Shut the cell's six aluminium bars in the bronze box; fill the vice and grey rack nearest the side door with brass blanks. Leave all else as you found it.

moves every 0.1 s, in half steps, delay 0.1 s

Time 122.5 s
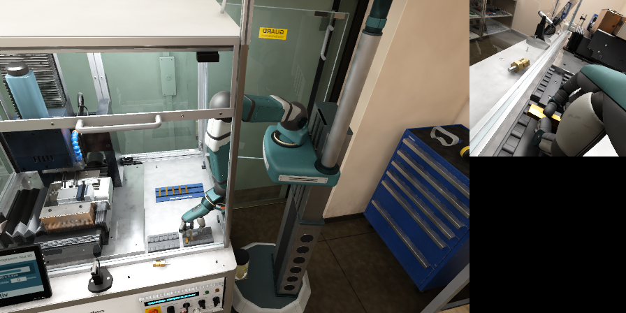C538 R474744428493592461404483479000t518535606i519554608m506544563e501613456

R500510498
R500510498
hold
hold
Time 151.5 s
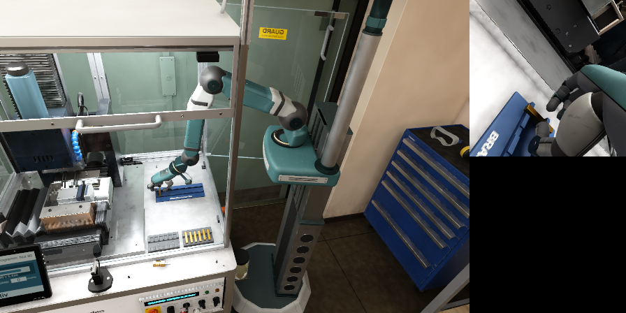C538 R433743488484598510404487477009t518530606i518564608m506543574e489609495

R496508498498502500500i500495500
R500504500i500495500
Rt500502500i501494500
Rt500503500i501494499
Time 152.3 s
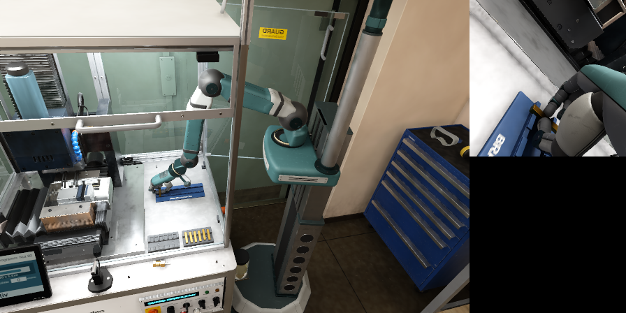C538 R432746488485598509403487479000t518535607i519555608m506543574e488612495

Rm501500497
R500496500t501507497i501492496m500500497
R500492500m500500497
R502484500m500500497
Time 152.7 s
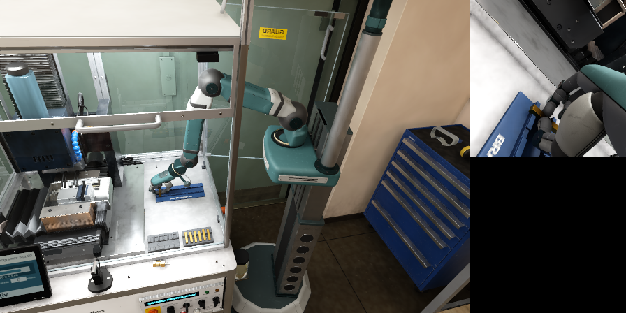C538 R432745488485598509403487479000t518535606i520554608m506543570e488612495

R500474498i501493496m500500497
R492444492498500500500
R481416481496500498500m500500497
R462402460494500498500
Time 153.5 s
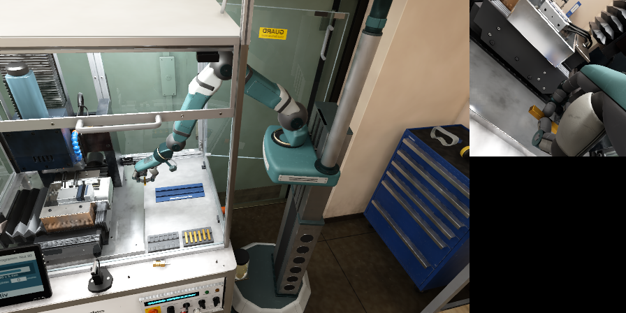C538 R419716474486599500403487481000t518535606i520554608m506544564e499593491

R431412429490500498500
R421432429492500498500
R413454430494498500500
R409478432496496500500
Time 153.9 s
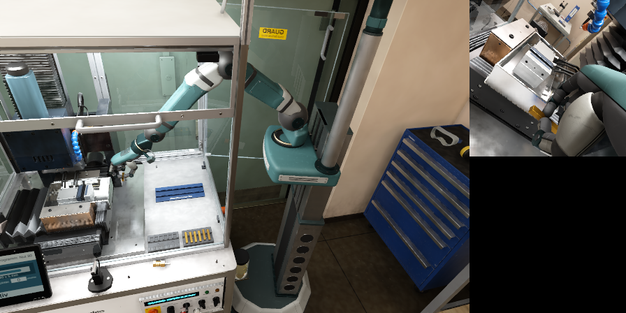C538 R404699459488599494402488482000t518535606i520554608m506544563e501591486

R407496438498494500500
R409506444500494502500
R414510452
R428512467500498502500
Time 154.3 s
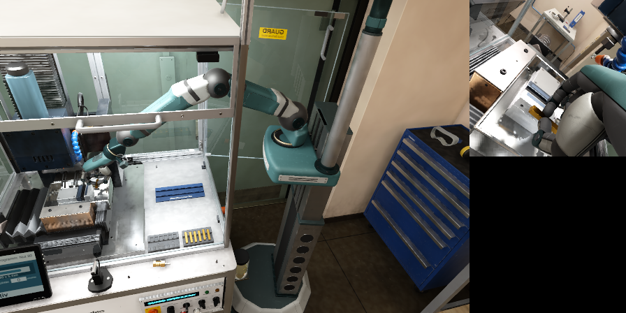C538 R384698446489599493403488479000t518535606i520554608m506544563e493605481

R449512480
R474508491
hold
hold
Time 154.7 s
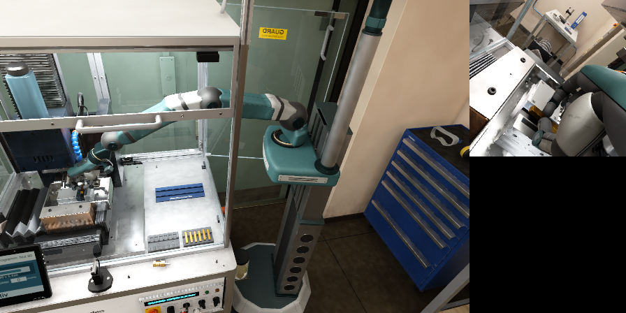C538 R375700442489599493403488478000t518535606i520554608m506544563e488621479

R500500502500500502500
hold
hold
R500506500
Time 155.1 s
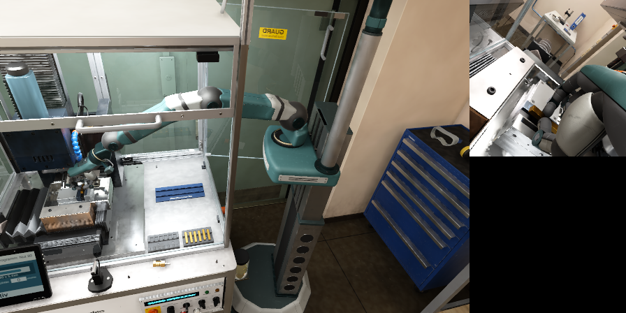C538 R375700442489599493403487478000t518535606i520554608m506544563e488621479

R498510502
R498512502
R498510502
R500508502
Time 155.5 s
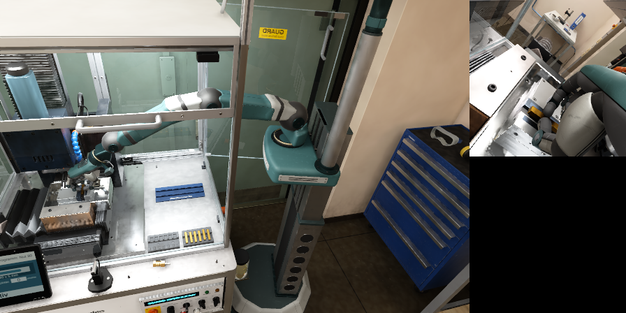C538 R375702443488599493403487478000t518535606i520554608m506544563e488622479

R500506500
R500506500
hold
hold
Rt501504498i500496498
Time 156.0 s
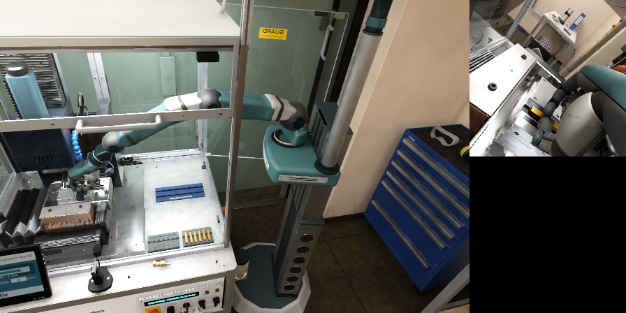C538 R375702443488599493403487478000t518535606i520554608m506544563e487622479

R500504500t501500500i500499500
R500502500t500498500i500502500
R500498500t500495501i500505500
R500494500t499492500i499512500m500500503
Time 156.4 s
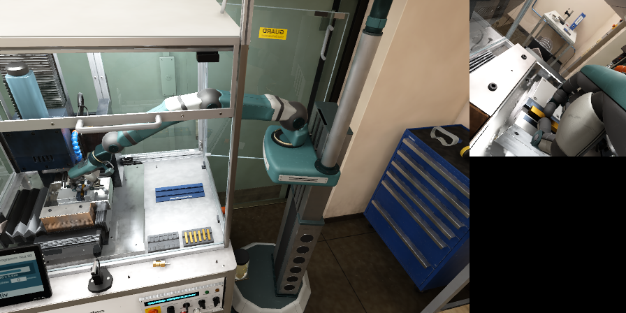C538 R375702443488599493403487478000t518534606i520554608m506544563e487622479

R508488502t499491501i499510500m500500506
R541482514t499497500i498506499m500500506
R577478529t500502500i499501499m500500506
R598474540500502500500m500500505
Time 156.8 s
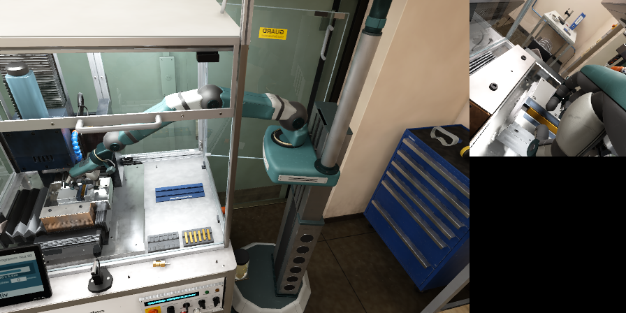C538 R378700444488599493403487478014t517526607i518565608m506544568e489616479

R604474545498504496500m500500504
R604474553498510492500
R607474563495514488500
R609472573495518484500
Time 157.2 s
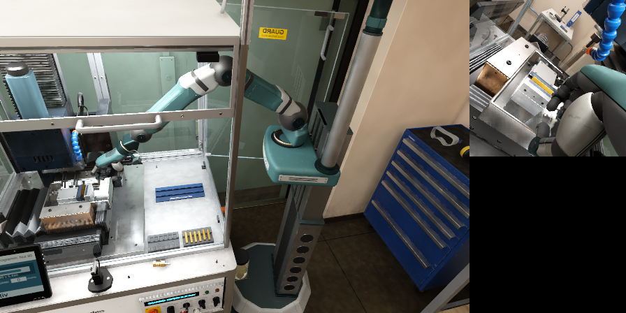C538 R399695453489599492402488482011t518529607i518565607m506544574e500593484

R610470579493522480500
R610470581493526480500
R610472583493526480500
R610472583493528480500
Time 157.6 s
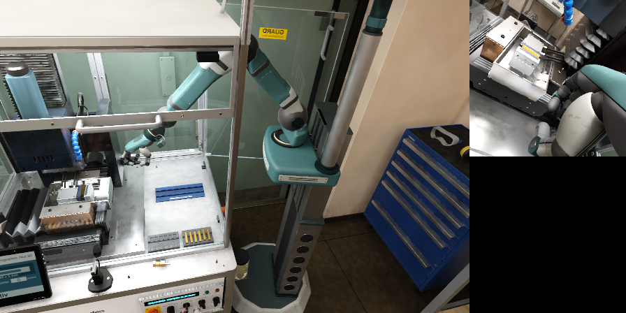C538 R423688469498599487400498498011t518529606i518565607m506544574e515576491

R610472585493530480500
R610472585493532482500
R612472585493534482500
R612470585491536482500
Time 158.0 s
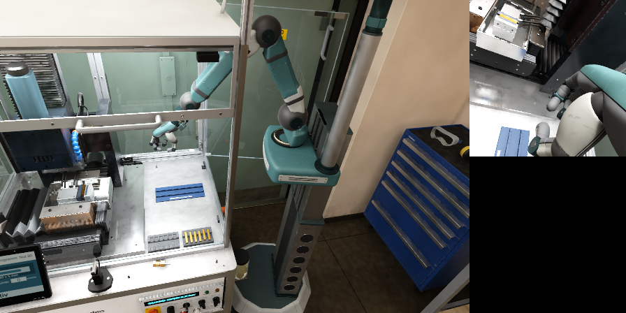C538 R447682486507598481402510519011t518529606i518565607m506544574e533565498

R612470587491538482500
R612472589491542482500
R604474584493540484500
R566484555495526488500
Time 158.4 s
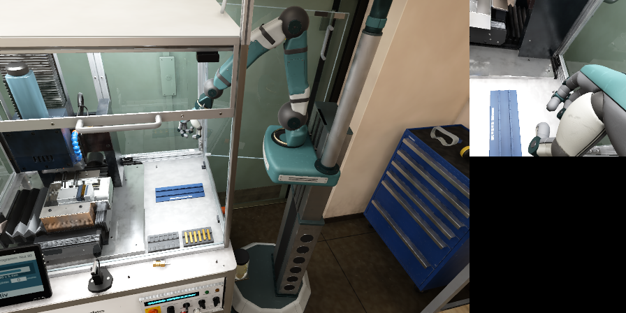C538 R471676502511595472413523544011t518529606i518565607m506544574e555559502

R525494525
hold
R496500508
R500504500500498500500
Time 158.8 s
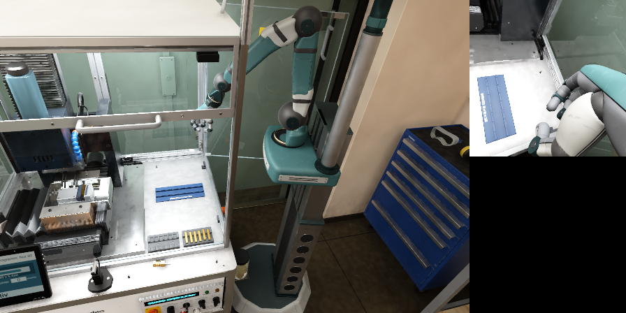C538 R479674509512594468420528553011t518529606i518565607m506544574e562558502

R502528460500486506500
R498556418502472510500
R497574394500466508500
R497582388500466506500
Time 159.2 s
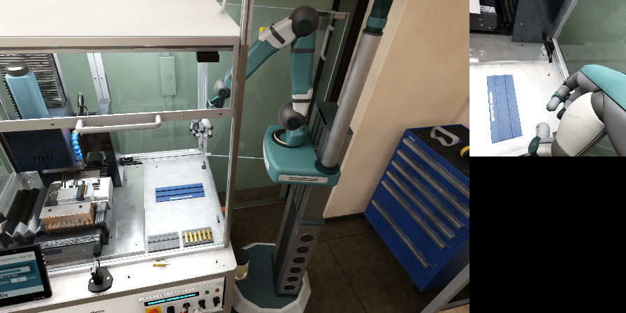C538 R479680501512595471414524545011t518529606i518565607m506544574e558558502

R497582386498466508500
R499582384499464512500
R503582382497466518500
R505584382493468524500
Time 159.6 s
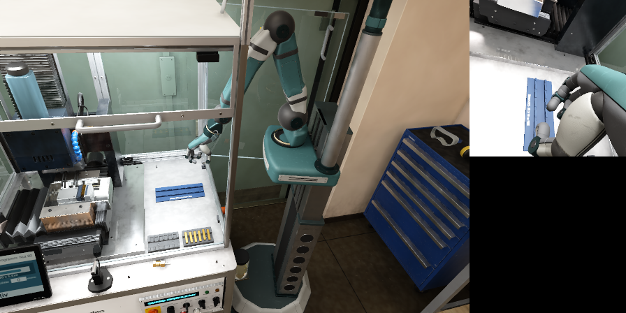C538 R478697479514596474404519521011t518529606i518565607m506544574e538563496

R505584384489470532500
R505584386486470537500
R505584386485470531500
R505584388487472525500
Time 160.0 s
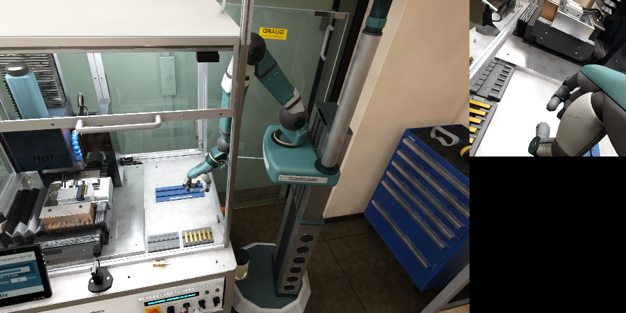C538 R478715456500595470400499498011t518529606i518565607m506544574e516579479

R505584390487474521500
R504584400489478519500
R503580428491484512500
R504572460494492506500
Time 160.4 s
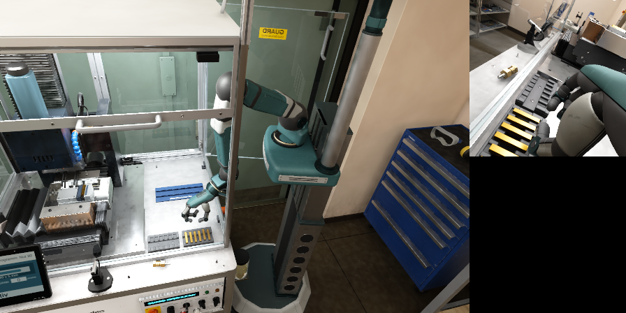C538 R478733434492592462404484479011t518529606i518565607m506544574e505602460

R503544484
R502516496
hold
hold
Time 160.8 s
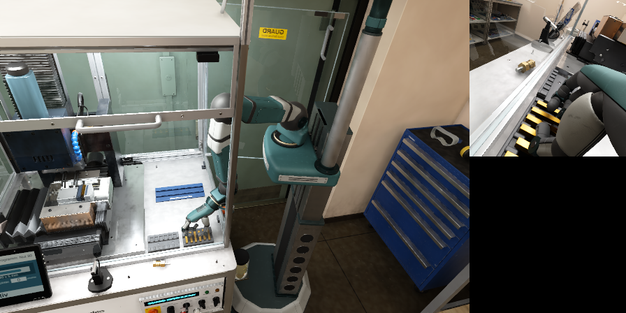C538 R479743428491591460405481476011t518529606i518565607m506544574e502614454

R500496498
R492488500
R459466514506504502500
R421442527512506503500
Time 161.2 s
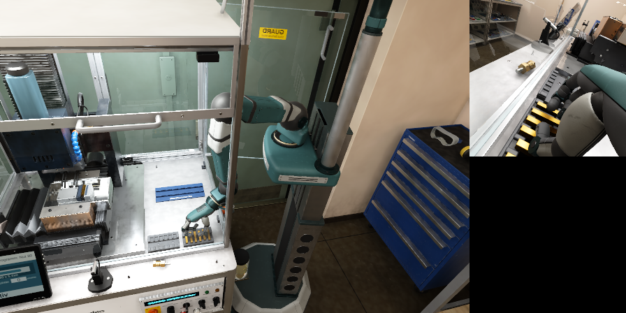C538 R478742428491591460405480477011t518529606i518565607m506544574e502613455

R401432534514508503500
R395430537516506501500
R397430535516506501500
R397430535516504501500
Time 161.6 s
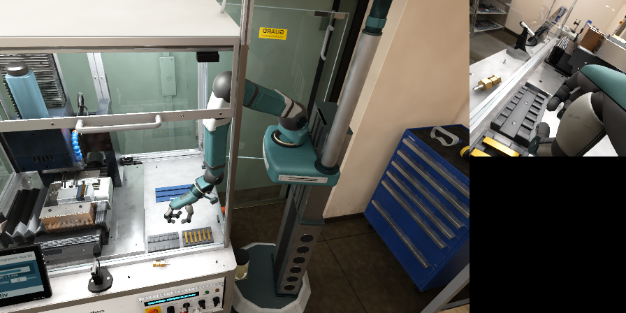C538 R459729434488594469404481479011t518529606i518565607m506544574e503599466

R397430537516504501500
R396430539516502499500
R396430539516502499500
R397432536514500499500
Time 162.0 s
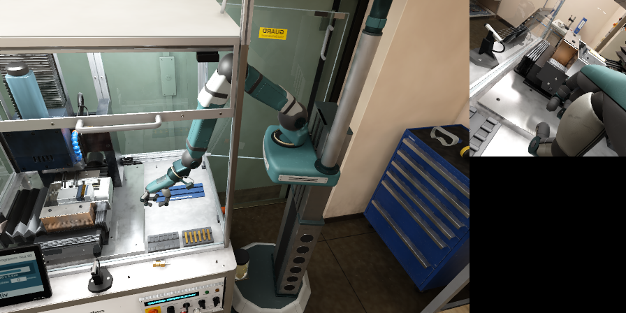C538 R437714442487597481404483479011t518529606i518565607m506544574e506589476

R395436533514500499500
R393442529512498499500
R391458519510498500500
R390474505508498500500
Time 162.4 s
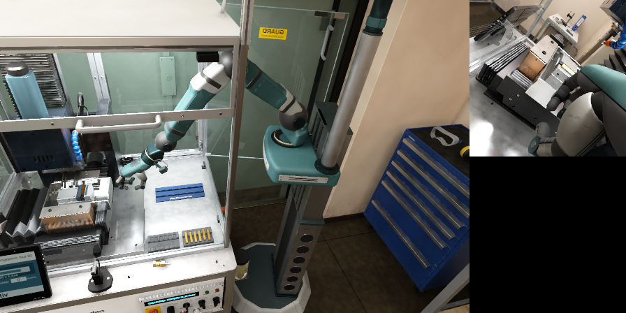C538 R415701448488599490404486477011t518529606i518565607m506544574e505588481

R392490493
R395502483
R403510478
R411512478
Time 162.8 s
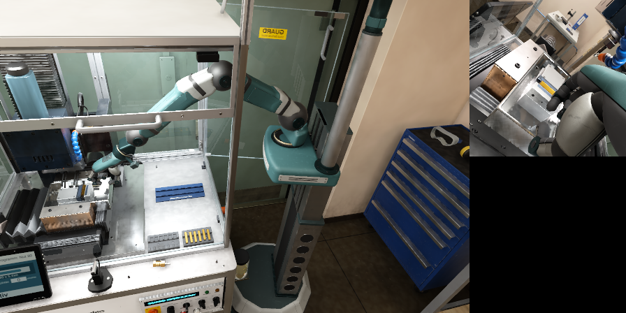C538 R392698447489599494404488476011t518529606i518565607m506544574e496601481

R429514481500500504500
R449514488
R476508493
R492504496
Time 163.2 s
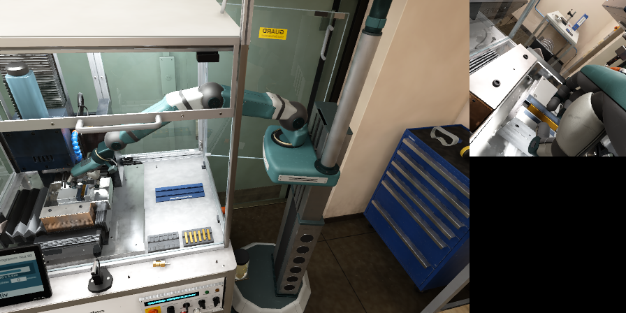C538 R377700443489599495404488476011t518529606i518565607m506544574e488618479

hold
hold
hold
R502500500500500500500
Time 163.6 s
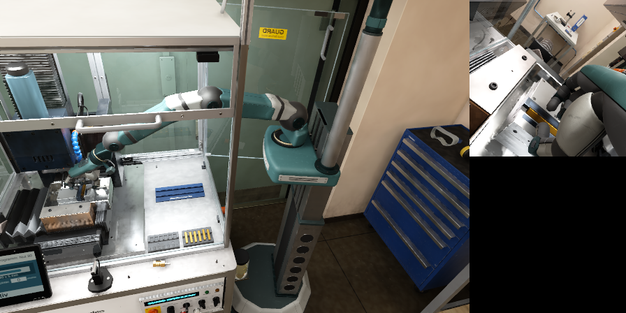C538 R376701443488599494404487476011t518529606i518565607m506544574e488620479

R502502500t500504500i500495500
R500508500
R500512500i500495500
R500510502t500502500i501495500
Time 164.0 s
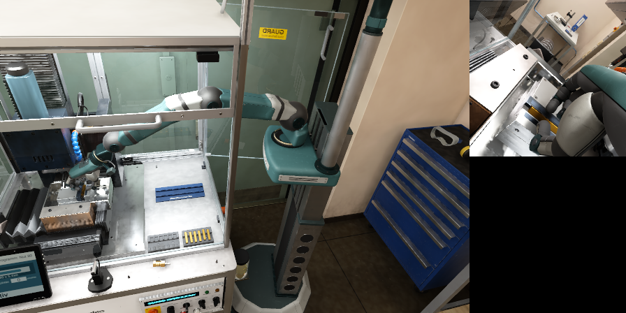C538 R376701443488599494404487476006t518531607i518562608m506544574e488621479

R500508502t500502500i501495500
Rt500498500i501495500
Rt500496501i500495500
Ri500495500
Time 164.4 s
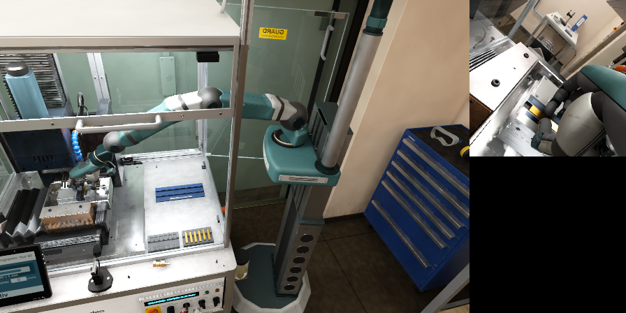C538 R376702443488599494404487476001t518534605i519555608m506544574e488621479

Rt500500501i500499499
R502506502t500503500i500498498m500500499
Rt500506498i501496496m500500497
Rt500506498i501494496
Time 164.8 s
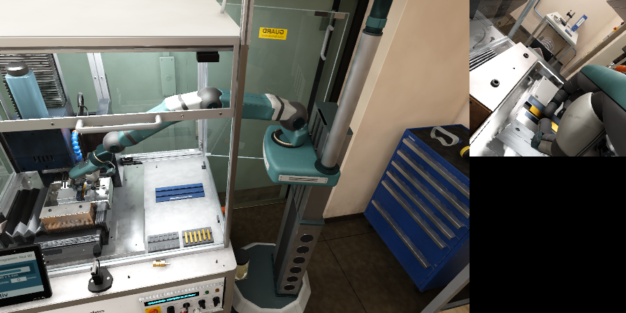C538 R376702443488599494404487476000t518535605i519554608m507544573e488621479

R502502502t501506498i502493496m500500497
R500498502m500500497
R500496500i501492496m500500497
R500494500m500500497
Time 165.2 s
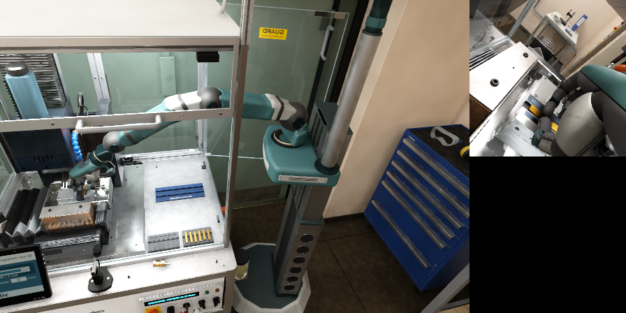C538 R375702443488599494404487476000t518535606i520554608m507544569e488621479

R500492496498502500500
R498492496m500500497
R496494496498502500500
R498498498498502500500t500507496m500500497
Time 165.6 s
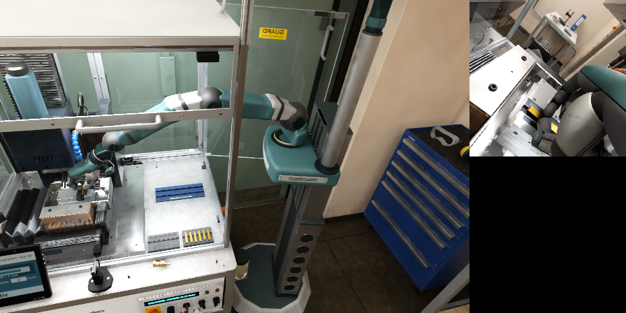C538 R375701443488599494404487477000t518535606i519553608m507544566e488621479

hold
hold
Rm500501499
hold
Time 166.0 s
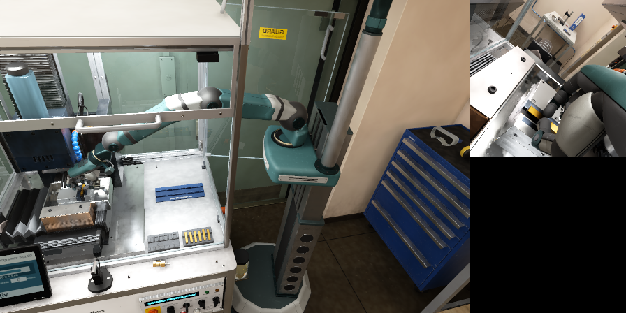C538 R375701442488599493403487478000t518535606i519553608m507544563e488621479

R500500502
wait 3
R500500502
hold
R500502502
R498504502
R498506502
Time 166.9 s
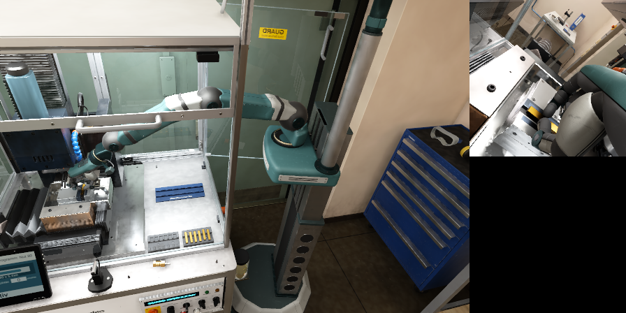C538 R375701443488599493403487478000t518535606i519553608m507545563e488621479

hold
Ri501494497
R500502500
hold
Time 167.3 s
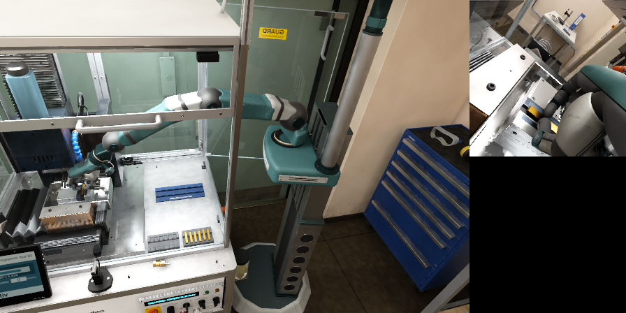C538 R375701443488599493403487478000t518535606i519553608m507545563e488622479

R500502500500500498500
R500502498
hold
Rt500506497i501496498
